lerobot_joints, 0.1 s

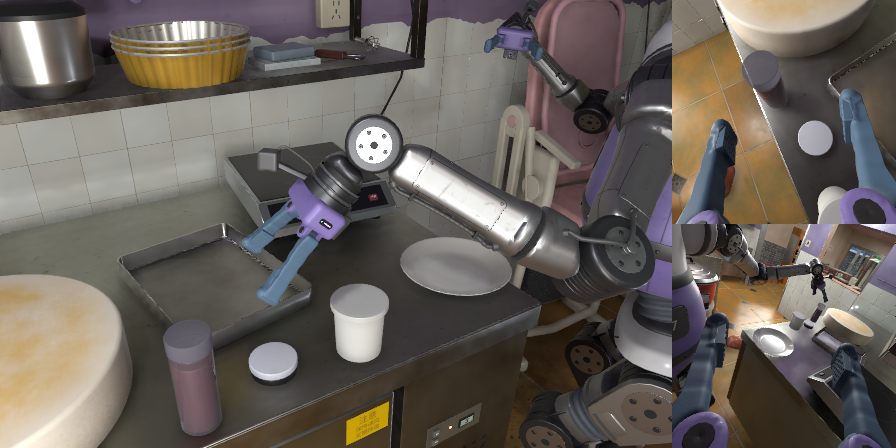R joints 45 20 -19 99 -59 87 -53, 423 -64 350, -38 92 -7, 92 38 11, 100. L joints -11 62 47 86 -141 78 26, 371 819 213, 42 54 -73, 82 -57 5, 100. Torso joints 228. Camera -67 1216 581, 55 -69 -47, -78 -62 0
{"right_j1.pos": 44.9, "right_j2.pos": 20.2, "right_j3.pos": -19.4, "right_j4.pos": 99.1, "right_j5.pos": -58.6, "right_j6.pos": 87.2, "right_j7.pos": -52.7, "right_grip.pos": 100, "left_j1.pos": -10.8, "left_j2.pos": 61.9, "left_j3.pos": 47.4, "left_j4.pos": 86.0, "left_j5.pos": -141.4, "left_j6.pos": 78.4, "left_j7.pos": 26.3, "left_grip.pos": 100, "t1.pos": 228.1}

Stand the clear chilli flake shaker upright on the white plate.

{"right_j1.pos": 44.9, "right_j2.pos": 20.2, "right_j3.pos": -19.5, "right_j4.pos": 99.1, "right_j5.pos": -58.5, "right_j6.pos": 87.2, "right_j7.pos": -52.7, "right_grip.pos": 100, "left_j1.pos": -6.0, "left_j2.pos": 66.7, "left_j3.pos": 36.5, "left_j4.pos": 74.1, "left_j5.pos": -142.6, "left_j6.pos": 72.1, "left_j7.pos": 30.0, "left_grip.pos": 100, "t1.pos": 228.1}
